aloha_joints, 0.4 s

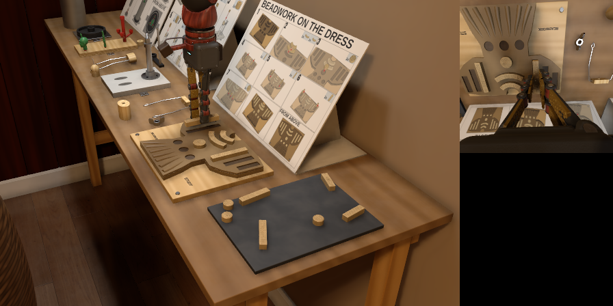R joints -4 25 53 53 0 50 25, 696 45 64, 0 0 -100, 36 93 0, 12. Torso joints 260. Camera -22 -696 579, 63 58 -52, 67 -74 0
[-0.064, 0.430, 0.923, 0.921, 0.007, 0.865, 0.432, 0.09, 0.260]

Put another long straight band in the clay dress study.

[-0.060, 0.427, 0.924, 0.924, 0.007, 0.864, 0.429, 0.00, 0.260]
